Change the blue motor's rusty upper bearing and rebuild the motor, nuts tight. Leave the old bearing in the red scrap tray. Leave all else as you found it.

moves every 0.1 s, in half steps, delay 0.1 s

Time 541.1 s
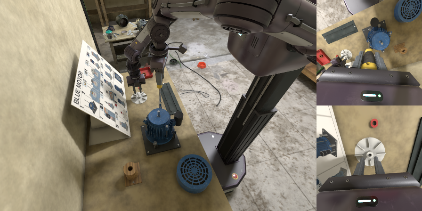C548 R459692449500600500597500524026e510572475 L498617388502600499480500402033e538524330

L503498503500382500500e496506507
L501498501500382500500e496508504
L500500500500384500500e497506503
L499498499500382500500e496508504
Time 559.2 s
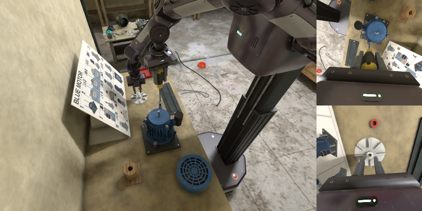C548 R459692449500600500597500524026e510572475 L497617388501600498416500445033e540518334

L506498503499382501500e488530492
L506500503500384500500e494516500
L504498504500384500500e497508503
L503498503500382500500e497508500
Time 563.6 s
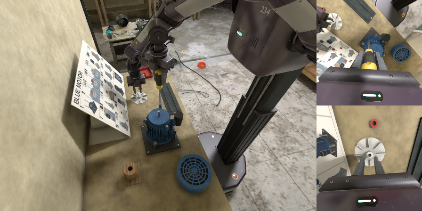C548 R459692449500600500597500524026e510572475 L497619390502600501572500431033e543512338

L505502494499558499500e499500513
L505504494499558499500e497504511
L505504494500558500500e496506504
L505504494500558500500e497504506
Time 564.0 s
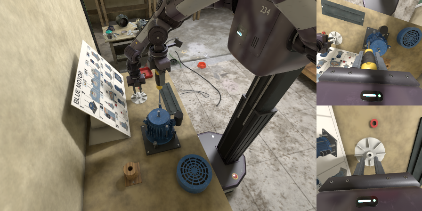C548 R459692449500600500597500524026e510572475 L498619389503600500535499407033e544510340

L504504493499558499500e496504507
L504504493499560499500e496506507
L504504493500560500500e496508504
L505504494500558500500e496506504
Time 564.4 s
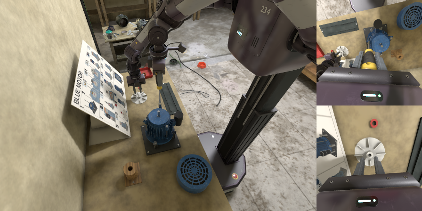C548 R459692449500600500597500524026e510572475 L498619388503600499491500400033e545510340

L505504494500558500500e497502509
L503504494499558501500e496506507
L503504494497558500500
L503504494499558499500e493510504
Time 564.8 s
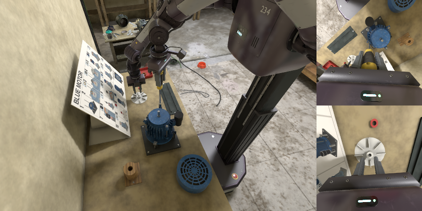C548 R459692449500600500597500524026e510572475 L498619388502600499454500411033e545510340

L503504494500558500500
L501502496500558500500e496506504
L503502497500558500500e495508506
L501502499500558500500
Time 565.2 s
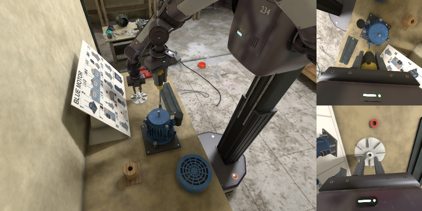C548 R459692449500600500597500524026e510572475 L498619387501600498417500444033e545510340

L501502499500558500500e495506506
L503502500500558500500
L503502500500558500500e493512499
L503502500501558499500
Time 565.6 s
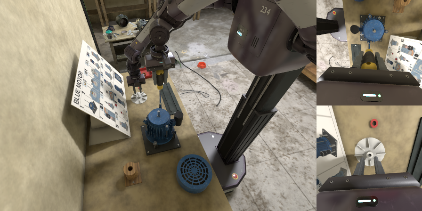C548 R459692449500600500597500524026e510572475 L497619387499600497401499485033e545509341

L500498500501558499500e494506503
L501498501501560499500e494506503
L503498503501558499500
L504498501501544499500e499504504
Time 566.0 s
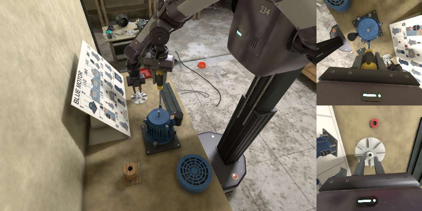C548 R459692449500600500597500524026e510572475 L496620387498600497404499529033e545510341

L504498501501528499500
L504498501501522499500e491512495
L503498500501520499500
L503498500501520499500
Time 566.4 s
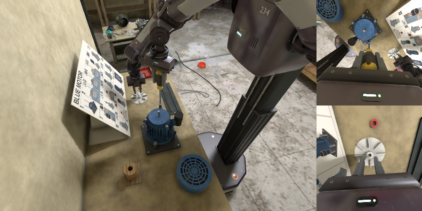C548 R459692449500600500597500524026e510572475 L496620388497600497415499552033e545510341

L503498500501522499500
L504498501501522499500
L504498501501520499500
L504498501501520499500
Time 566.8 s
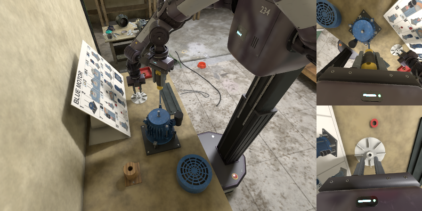C548 R459692449500600500597500524026e510572475 L496620388497600498423499564033e545509341

L504498501501522499500
L503498500501522499500
L503498500503522500500
L503498500503522500500
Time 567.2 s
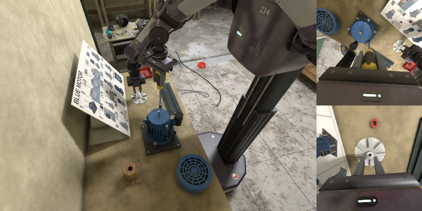C548 R459692449500600500597500524026e510572475 L496620388497600498433500574033e546509342

L504498498500498500500
hold
hold
L503498497
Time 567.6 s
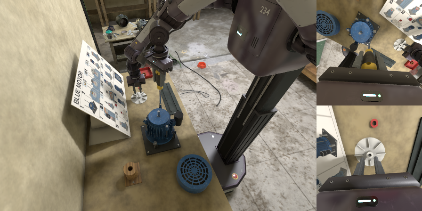C548 R459692449500600500597500524026e510572475 L496620388497600498435500576033e546508343

hold
hold
L503498497503510500500
L501498496503520500500
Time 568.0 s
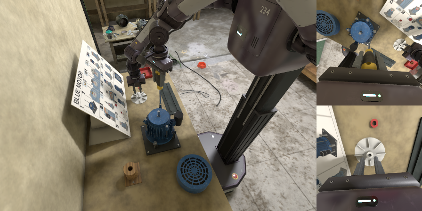C548 R459692449500600500597500524026e510572475 L496620388497600498435500576033e546508343

L503498497501522499500
L503498500500522500500
L503498500500516500500
L504498498
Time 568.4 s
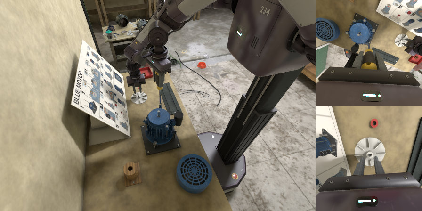C548 R459692449500600500597500524026e510572475 L496620388498600499446499584033e546508343

hold
L504498498500504500500
L504498498500506500500
L504498498500512500500
L504498498500516500500
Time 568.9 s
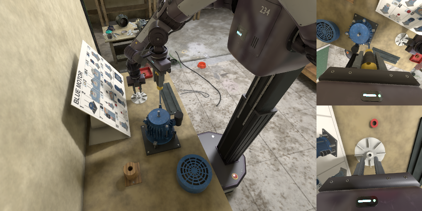C548 R459692449500600500597500524026e510572475 L496620388498600499448499586033e546507343

L504498498500516500500
L504498498500516500500
hold
hold
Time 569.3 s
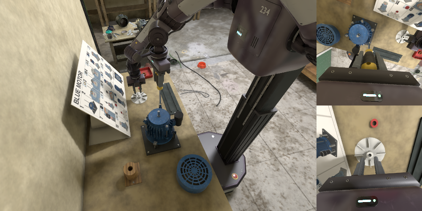C548 R459692449500600500597500524026e510572475 L495620388497600500456499590033e547507343

R504506498
R504518498
R506532500500502500500
R504540501
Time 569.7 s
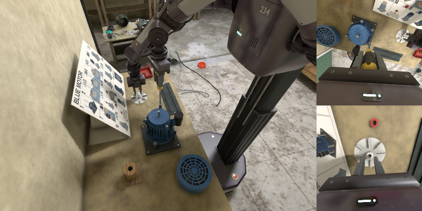C548 R459694449500600500597500524026e510574474 L496620388497600500457499590033e547507343

R506536500
R506524500
R504510498
hold
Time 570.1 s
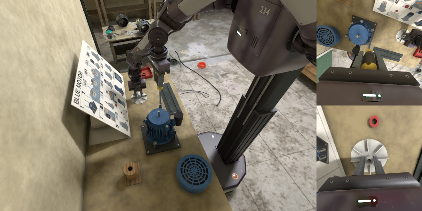C548 R459702449500600499597500523026e510580469 L495620388497600500457499590033e547507343

hold
R503496500501500501474
hold
R503498500500500500500
hold
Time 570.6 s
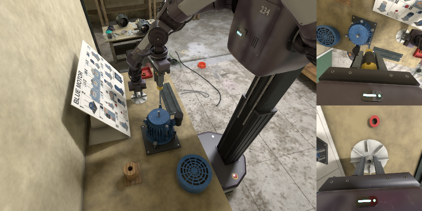C548 R459703449499600500597500523026e511580469 L496620388497600500458499591033e547507344

hold
hold
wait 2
R504486498 L504494498500494500500
R505472494 L504488498500488500500
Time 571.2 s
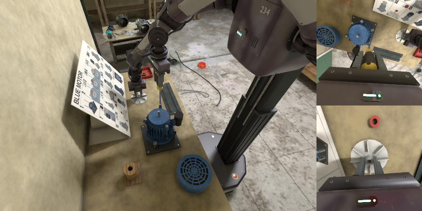C548 R459703449500600500597500523023e511580469 L496620388497600500458499591033e547507344

R510450487 L503470497
R515434476 L504456496500494500500
R526424453 L510450487500480500500
R535420431e492456509 L512448476500462500500
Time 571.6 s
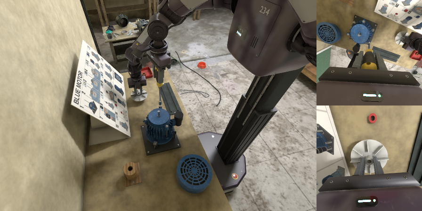C548 R461692445499600500597501523023e510573475 L496613388497600499450500587033e549504342

R539420424e490458499 L513444457500438500500
R539422421e490464490 L518444446500418500500
R537422420e491466486 L522460439500406500500
R539422421 L527482437500398500500
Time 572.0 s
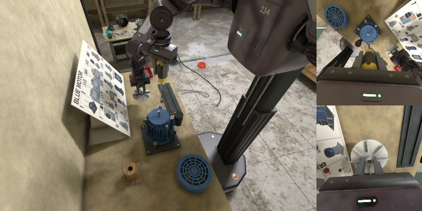C548 R469674429499600500597501523023e509563477 L499601378498600498414499551033e554500333

R540424422 L527498437500396500500
R539424424 L524504437500396500500
R539424421 L524508440500396500500
R539428418 L524510440500394500500e507524446
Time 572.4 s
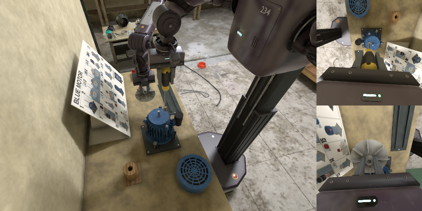C548 R477658412499600500597501523023e507557473 L503601365500600498403499474033e556503319

R541434415e486466440 L525512441500394500500e510524446
R544440410500498500500e488452425 L525510441500394500500e513526446
R547454404e492450413 L525510441499396499500e514528447
R548470402e497470410 L522510441499396499500e516530449
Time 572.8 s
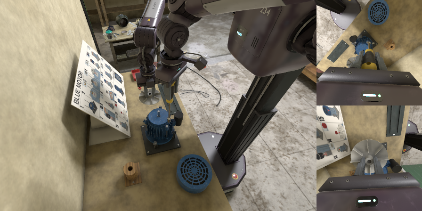C548 R485644393499600500597501524023e504549461 L508604352502600498452499412033e559508305

R544490412e501494418 L521510443500396500500e520528450
R536504427499500499500 L520510444499394501500e524528451
R525510450 L518510446497394500500e526528455
R516510474 L518510449499396499500e526530458
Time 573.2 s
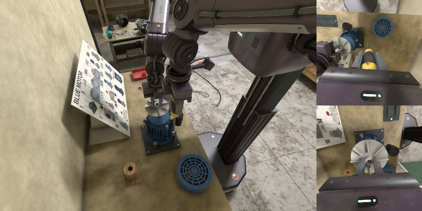C548 R494643374500600500597500524023e504546444 L512607338502600500529499404033e564514293

R507504493 L516508449500396500500e530528460
L516508449500396500500e531530461
L515510446499394499500e532530464
R503500503 L517510444499398499500e532526469
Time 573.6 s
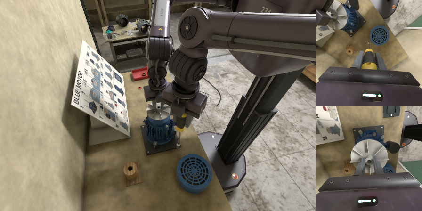C548 R495644372500600500597500524023e504547440 L515609326502600502589499454033e572521284

L514508450499410501500e531510479
L510506460499426501500e525498488
L508502474499448499500e514498494
L504500487499468499500
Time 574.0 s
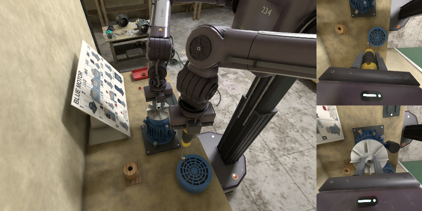C548 R495644372500600500597500524023e504547440 L518611315500600503599499516033e579524278

L503498497500486500500
L501498501500496500500
hold
L503498503
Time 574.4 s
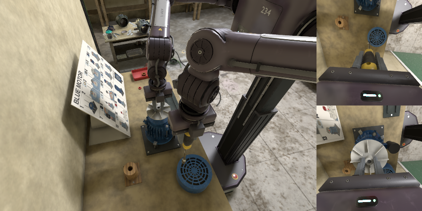C548 R495644372500600500597500524023e504547441 L518612314501600503597499526033e581524277

hold
hold
R502498504 L503498506
R500498508 L500498508
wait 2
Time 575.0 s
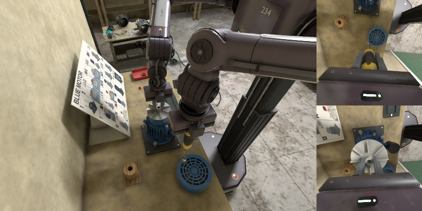C548 R495644372500600500597500524023e504547441 L518612314501600503597499526033e580524278

hold
hold
R504504501 L503496503
R503510503
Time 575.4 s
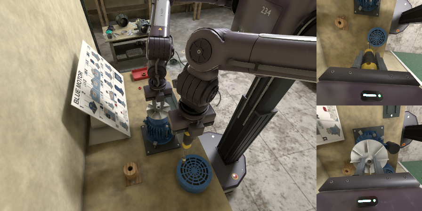C548 R495644373500600500597500524023e504547441 L517612315501600503597499526033e580524278

R503512503
R501510501
hold
hold
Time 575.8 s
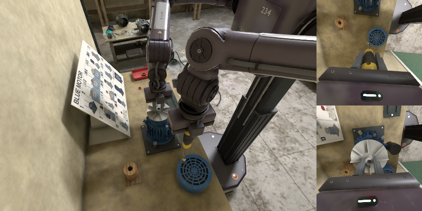C548 R495647372500600500597500524023e504549440 L518611315501600503597499526033e580524278

hold
R502508504
R502520504
R503528503
R503528503
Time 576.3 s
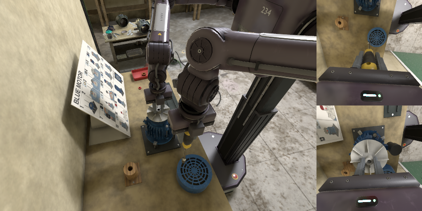C548 R495649372500600500597500524023e504550440 L518611315501600503597499526033e580524278

R500522503
R503514503
R503506503
hold
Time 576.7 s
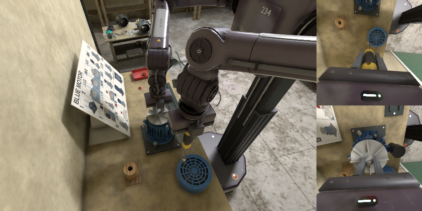C548 R495654372500600500597500524023e504553439 L518611315501600503597499526033e580524278

hold
hold
R500500503
hold
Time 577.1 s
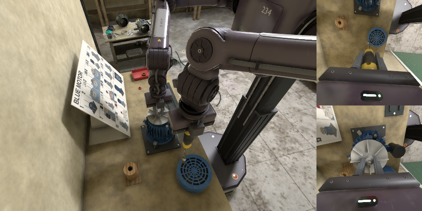C548 R495654372500600500597500524023e504553439 L518611315501600503597499526033e580524278

hold
hold
R503498503
hold
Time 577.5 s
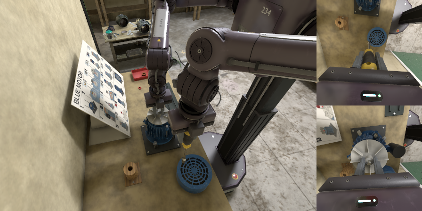C548 R495654372500600500597500524023e504553439 L518611315501600503597499526033e580524278

hold
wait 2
R500498503500500500510
R500498503500500500503
R503494503
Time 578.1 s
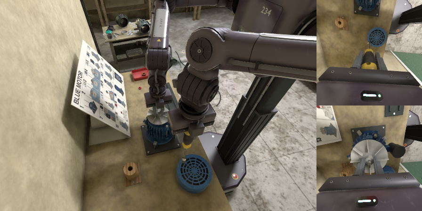C548 R495654372500600500597500524023e504553439 L518611315501600503597499526033e580524278

R503482503
R502464507500500500513
R500448511
R494452530
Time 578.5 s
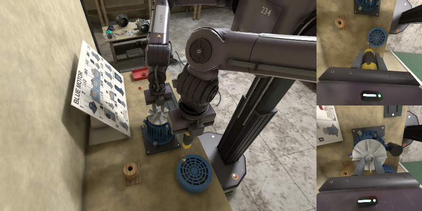C548 R495650373500600500597500524026e504551440 L517611315501600503597499526033e580524278

R483476558
R471502589
R463522606e501500581
R462538610e505506579
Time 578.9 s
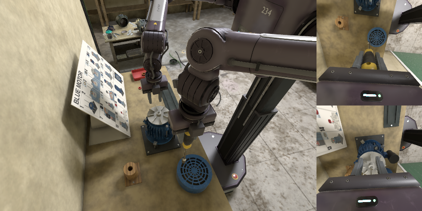C548 R490645387500600500597500524036e503547452 L518611315501600503597499526033e580524278

R465550607e509516572
R468558604e510520565
R466558600
R465558601500500503500
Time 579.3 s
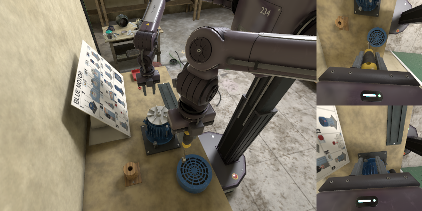C548 R481656410500600500597500524036e505550469 L517611315501600503597499526033e580524278

R468562604
R466560603
R466560603
R465558601
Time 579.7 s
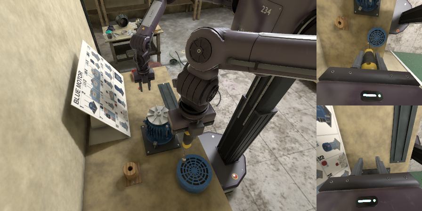C548 R475668429500600500597500524036e509555480 L518611315501600503597499526033e580524278

R465558601
R466558600
R467558601
R467554596e506548497
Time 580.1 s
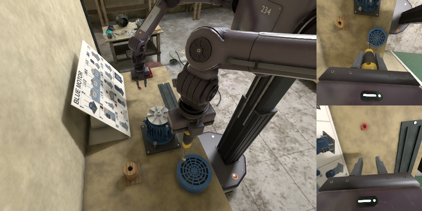C548 R466683455500600500597500524036e512562485 L517611315501600503597499526033e580524278

R470550587e505554491
R478540567
R487524543
R495510523
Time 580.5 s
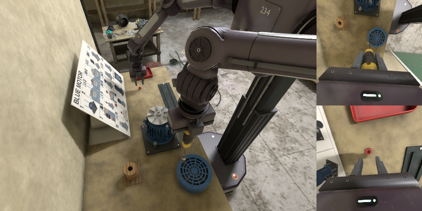C548 R460693471500600500597500524036e514571485 L517611315501600503597499526033e580524278

R500502508
hold
hold
hold
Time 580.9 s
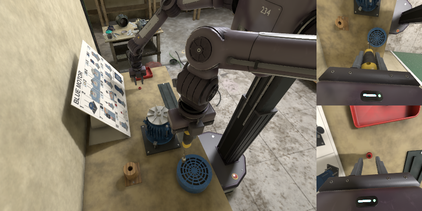C548 R459695474500600500597500524036e514573484 L517611315501600503597499526033e580524278

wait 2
R504498496
hold
R503496497
hold
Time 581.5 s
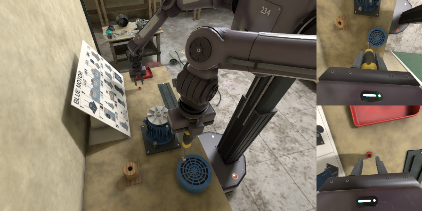C548 R459695473500600500597500524036e514573484 L517611315501600503597499526033e580524278

hold
R503508500
R503518500
R503532500
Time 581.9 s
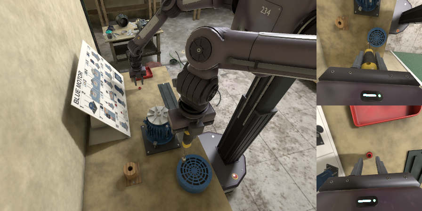C548 R459696473500600500597500524036e514573484 L517611315501600503597499526033e580524278

R500538500
R504534498
R504522498
R504510501
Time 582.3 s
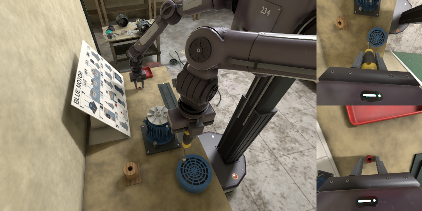C548 R459704473500600500597500524036e514580478 L517611315501600503597499526033e580524278

R503502500
hold
R503498500500500500464
hold
hold
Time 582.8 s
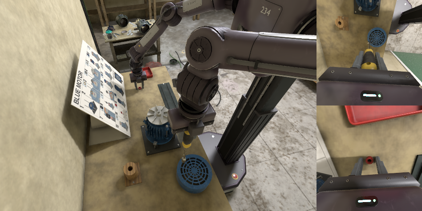C548 R459705473500600500597501524036e514582477 L518611315501600503597499526033e580524278

hold
hold
hold
hold
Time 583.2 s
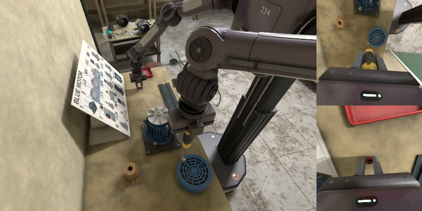C548 R459705473500600500597500524021e514582477 L517611315501600503597499526033e580524278

hold
R504484498
R506470497
R508452486
R516440466
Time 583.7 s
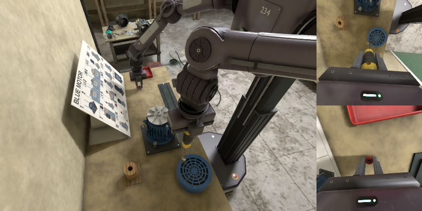C548 R459701472500600500597500524021e514579479 L517611315501600503597499526033e580524278

R525436438
R533438416e495456509
R537438406e487464496
R537440403e487470488
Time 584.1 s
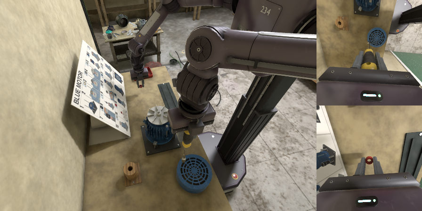C548 R463689460499600500597501524021e514568486 L518611315501600502597499526033e580524278

R537442403
R537440403
R538440404
R537440406
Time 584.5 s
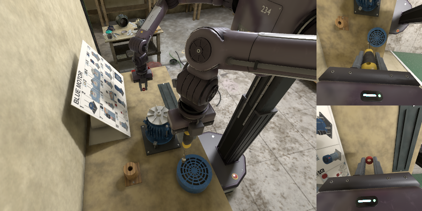C548 R471676439499600500597501524021e512562484 L517611315501600503597499526033e580524278

R538442404
R538442404e477480448
R537440406
R537440406
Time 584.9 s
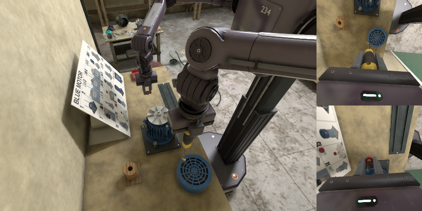C548 R480662415499600500597501524021e508558477 L517611315501600503597499526033e580524278

R537442406
R537442406e482476423
R538448401e486460413
R538458401e493452405
